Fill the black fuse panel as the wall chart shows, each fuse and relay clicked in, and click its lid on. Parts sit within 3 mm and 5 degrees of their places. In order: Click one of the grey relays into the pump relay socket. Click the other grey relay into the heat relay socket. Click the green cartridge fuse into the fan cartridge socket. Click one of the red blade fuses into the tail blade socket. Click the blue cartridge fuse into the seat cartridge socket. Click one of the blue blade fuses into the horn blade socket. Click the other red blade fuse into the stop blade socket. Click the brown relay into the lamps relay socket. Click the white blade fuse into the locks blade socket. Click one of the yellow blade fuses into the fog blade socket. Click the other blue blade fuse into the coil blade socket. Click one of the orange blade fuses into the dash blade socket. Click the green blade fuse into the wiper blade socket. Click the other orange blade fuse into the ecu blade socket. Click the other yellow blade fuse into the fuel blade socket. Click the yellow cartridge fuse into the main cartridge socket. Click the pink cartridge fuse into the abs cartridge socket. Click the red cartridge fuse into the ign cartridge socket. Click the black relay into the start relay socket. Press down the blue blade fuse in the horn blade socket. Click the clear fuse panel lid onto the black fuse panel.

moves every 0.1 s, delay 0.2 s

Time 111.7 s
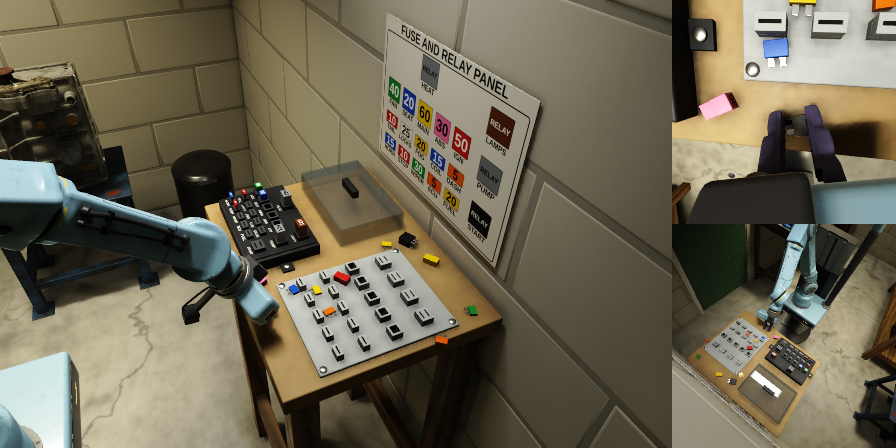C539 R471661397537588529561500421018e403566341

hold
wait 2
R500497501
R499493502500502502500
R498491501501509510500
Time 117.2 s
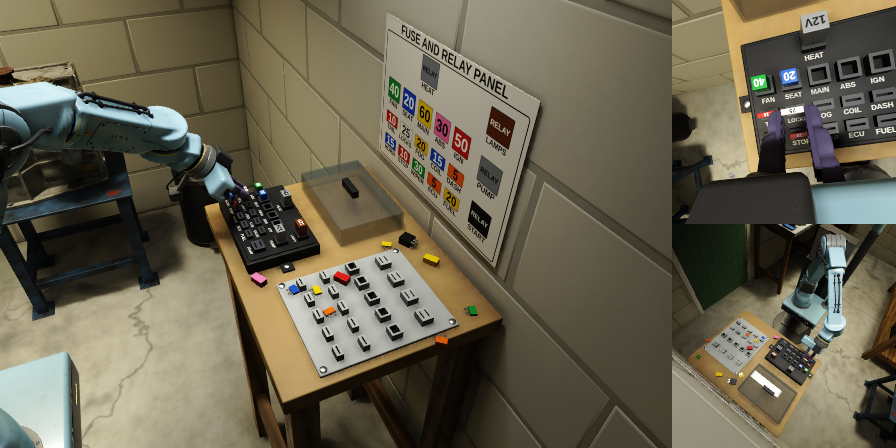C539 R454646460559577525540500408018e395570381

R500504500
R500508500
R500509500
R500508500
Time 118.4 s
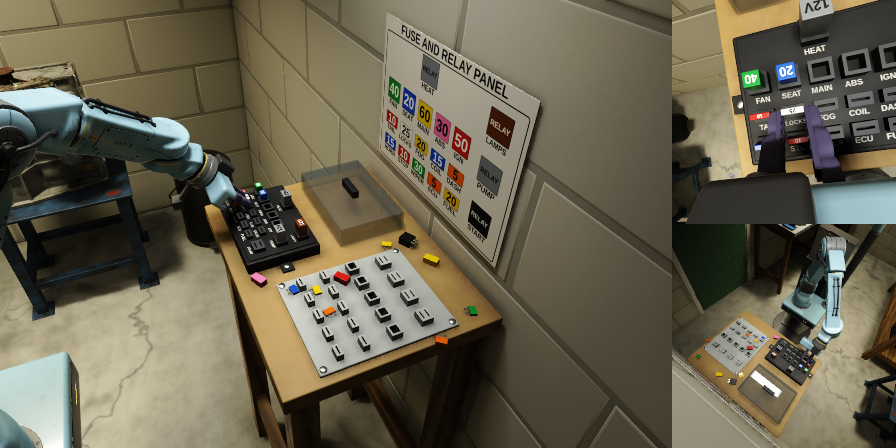C539 R455650460559576526540500408018e395571383

R500511500499500502500
R500514500499500503500
R500517500
R500519500499500504500
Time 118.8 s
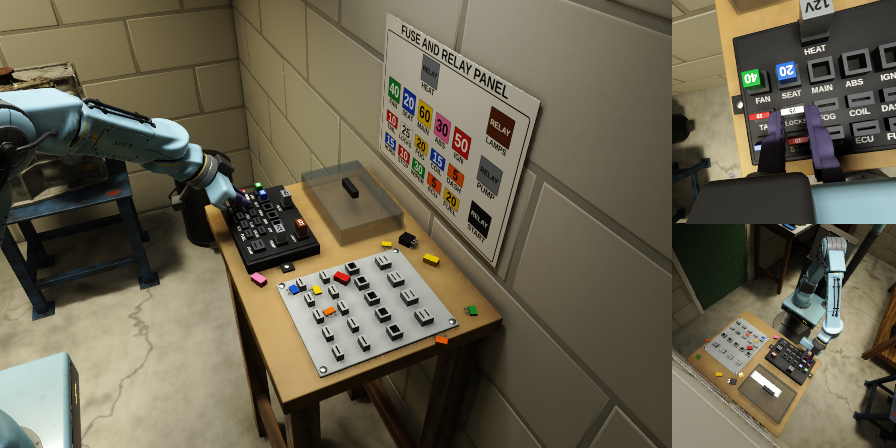C539 R454651460560576526540500408018e395571383

R500521500
hold
hold
R500512500
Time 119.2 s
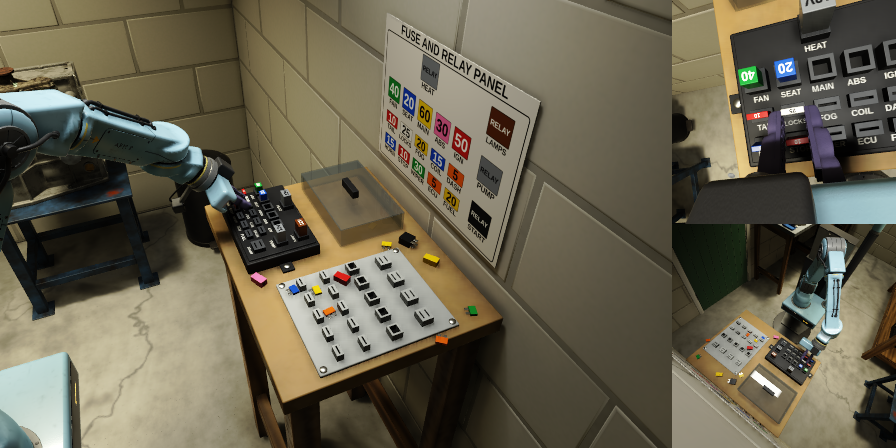C539 R454652460560576526540500408018e396571384

R500507500499501503500
R500504500
R500501500500500501500e505500498
R500500500
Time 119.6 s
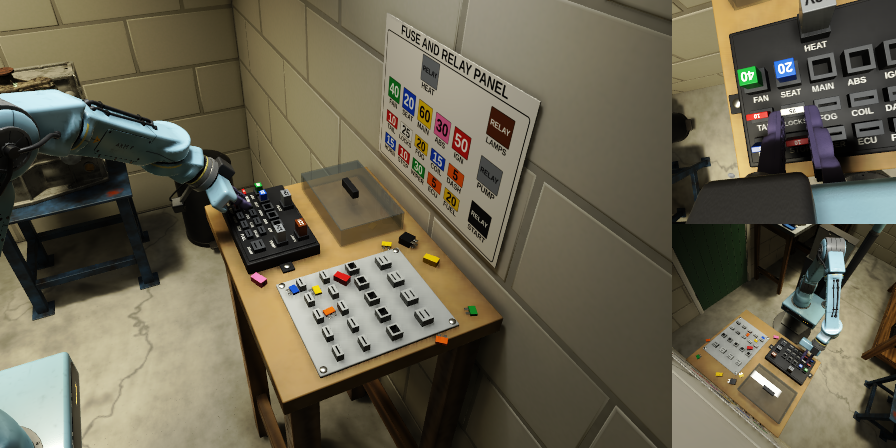C539 R454652460559576526540500408018e396571383

hold
hold
R500500500500500500510
R500500500500500500505
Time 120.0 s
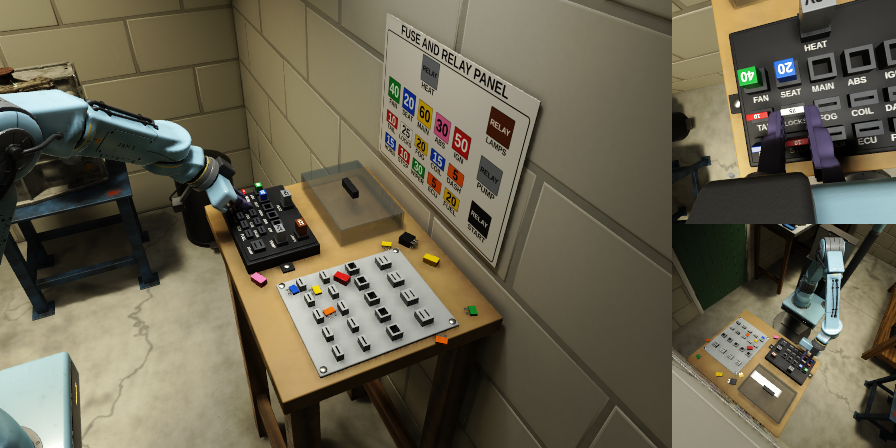C539 R454652460559577526540500408018e397571383

hold
hold
hold
hold
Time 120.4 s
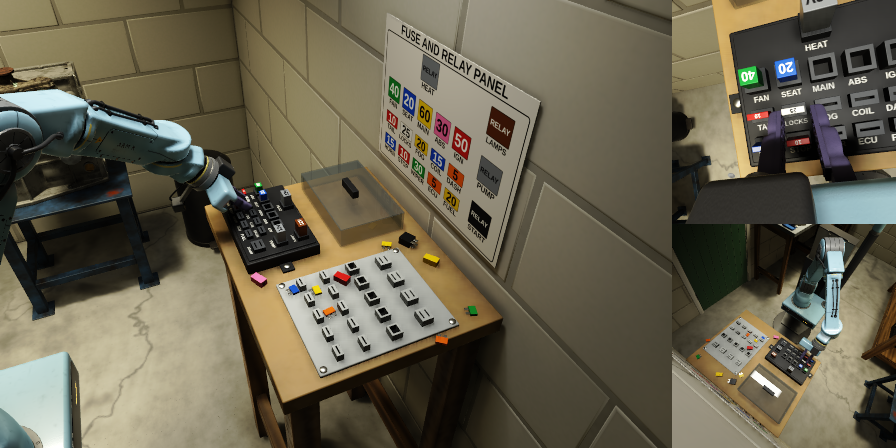C539 R454652460559577526540500408023e397571383

R497486499
R496472496500500501500
R504472485498500506500
R516482472494501512503
R529491458493501516500
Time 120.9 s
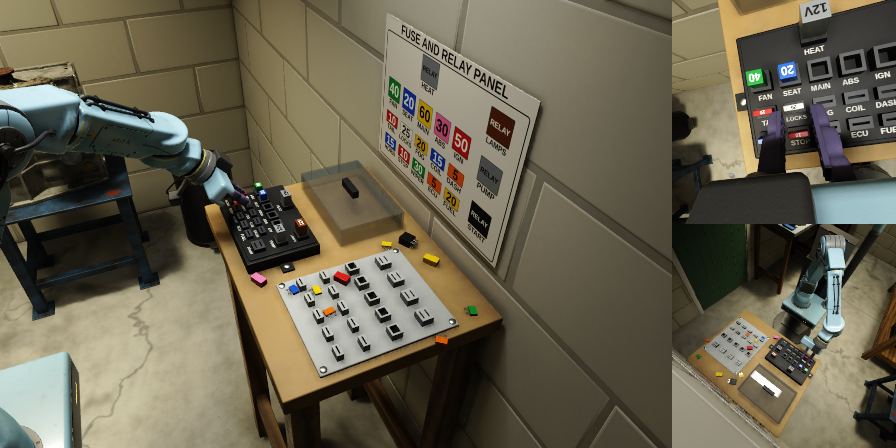C539 R453646459558577526540501408023e395569380

R536497451493500517500
R541502447493500518500
R540505448493500517500
R540508448493500516500e535515480
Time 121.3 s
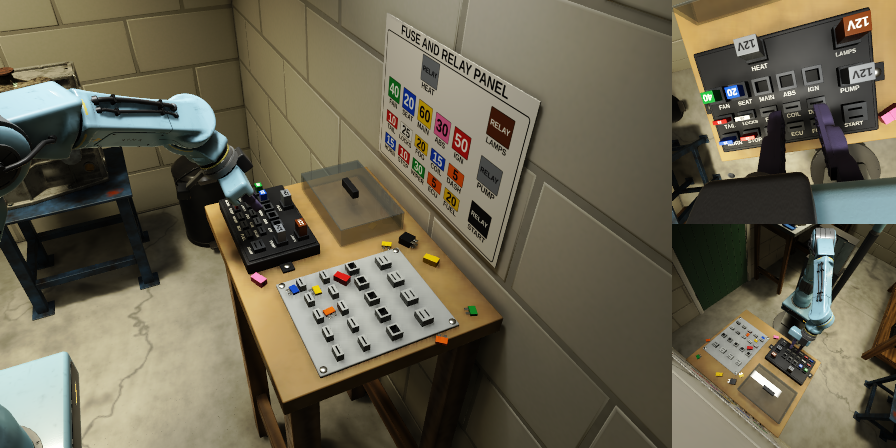C539 R464641443541590518539500408026e402569369

R540511449493499516500
R537516453493499516500
R531520459493500515500
R520521474495500511500
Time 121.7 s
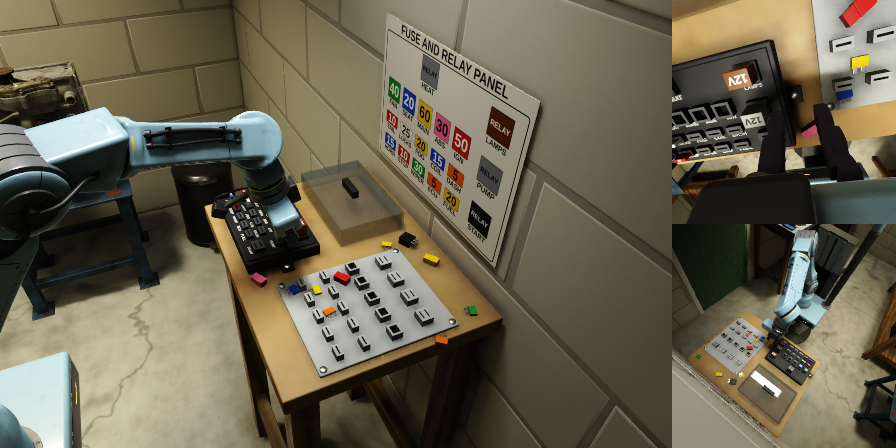C539 R479643423520597509538501408026e416575361

R510520487497500506500
R503512496498500502500
hold
hold
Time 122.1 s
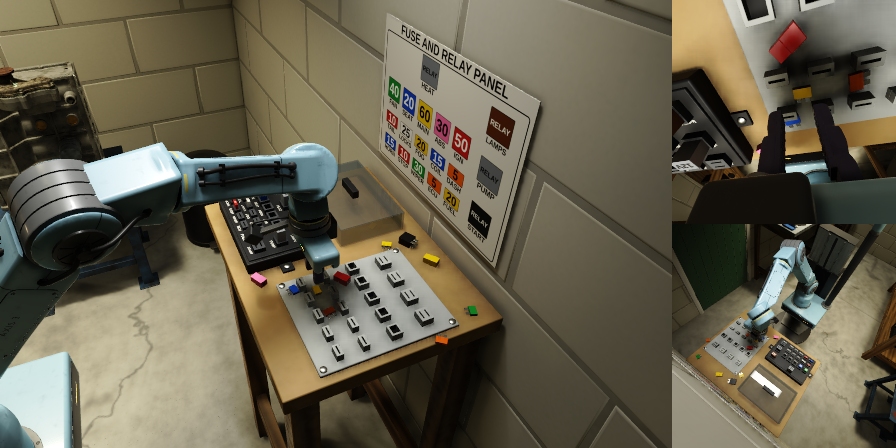C539 R490651409501600502539501408026e428583359

hold
R500500500
R500504499
R501511497
R501515497
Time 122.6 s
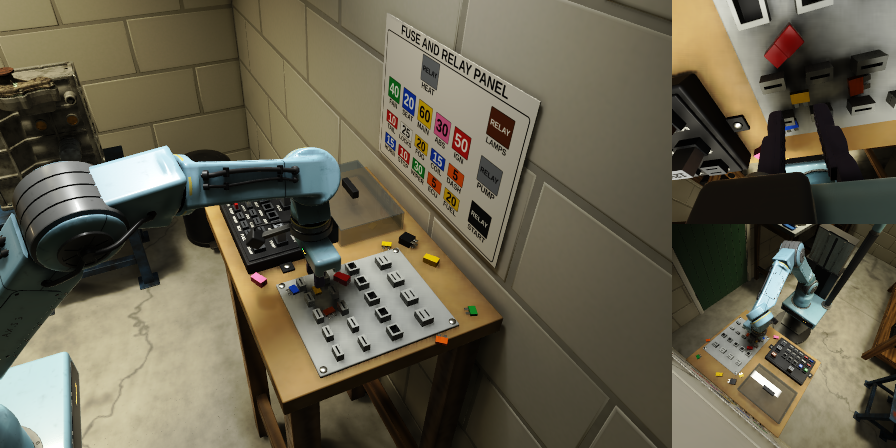C539 R491653408500600501539501408026e428584360

R501514499
R500510500
R500508500
R500504499
